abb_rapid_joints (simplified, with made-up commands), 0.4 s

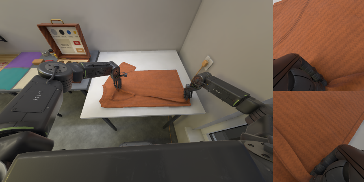R joints 38 63 -56 86 -111 73 -160, 439 -395 813, -57 1 -82, 82 -1 -57, 0, tips 13 34 105, 19 44 106, 5 43 106, -11 38 102, -23 40 92. L joints 82 18 -118 62 92 -56 47, 562 108 816, -52 1 -86, -86 1 52, 0, tips 11 -39 104, 19 -44 106, 3 -46 107, -10 -38 103, -23 -40 92. Torso joints 757. Base. Head -3 56. Camera 126 -5 1415, 55 -3 -83, -5 -100 0
T_ROB_R: MoveAbsJ [38.2,62.6,-55.8,85.6,-111.5,73.0,-160.4], v10, fine, tool0;
T_ROB_R: g_MoveTo 0.0;
T_ROB_R: Set_thumb [13.2,34.0,105.4];
T_ROB_R: Set_index [18.5,44.5,106.2];
T_ROB_R: Set_middle [5.2,43.2,105.6];
T_ROB_R: Set_ring [-10.7,38.1,102.2];
T_ROB_R: Set_little [-23.4,39.8,91.9];
T_ROB_L: MoveAbsJ [82.1,17.7,-117.8,62.5,92.4,-55.5,46.8], v10, fine, tool0;
T_ROB_L: g_MoveTo 0.0;
T_ROB_L: Set_thumb [11.2,-38.6,104.5];
T_ROB_L: Set_index [19.0,-44.0,106.1];
T_ROB_L: Set_middle [2.7,-46.1,106.7];
T_ROB_L: Set_ring [-10.5,-38.3,102.6];
T_ROB_L: Set_little [-23.3,-39.8,91.9];
Set_torso [757.3];
Set_base [0.0,0.0,0.0];
Set_head [-3.0,56.1];

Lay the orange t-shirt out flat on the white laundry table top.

T_ROB_R: MoveAbsJ [38.9,62.4,-56.4,85.2,-111.2,73.3,-160.5], v10, fine, tool0;
T_ROB_R: Set_thumb [19.8,77.1,77.0];
T_ROB_R: Set_index [14.8,18.2,91.8];
T_ROB_R: Set_middle [4.0,30.8,98.3];
T_ROB_R: Set_ring [-10.6,38.3,101.9];
T_ROB_R: Set_little [-23.4,40.5,91.8];
T_ROB_L: MoveAbsJ [81.6,17.0,-117.6,61.0,92.9,-55.9,45.8], v20, fine, tool0;
T_ROB_L: Set_thumb [19.7,-78.2,76.9];
T_ROB_L: Set_index [15.1,-19.7,93.0];
T_ROB_L: Set_middle [4.2,-32.5,99.0];
T_ROB_L: Set_ring [-10.5,-38.2,102.6];
T_ROB_L: Set_little [-23.4,-40.5,91.8];
Set_base [0.1,0.0,0.0];
